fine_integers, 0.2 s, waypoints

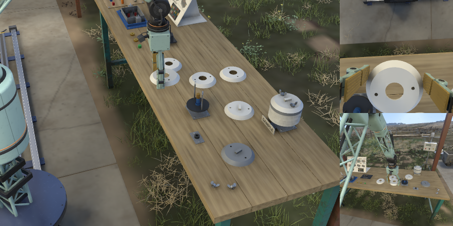R 519 -528 132, 0 1 -100, 76 65 1, 125. Base. Camera -789 -1374 1201, 66 40 -63, 52 -85 1
51882,-52807,13163,-13191,-28463,-137,12499,0,0,0

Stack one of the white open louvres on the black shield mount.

51988,-56399,17050,-14217,-28043,-44,11584,-13,-23,5
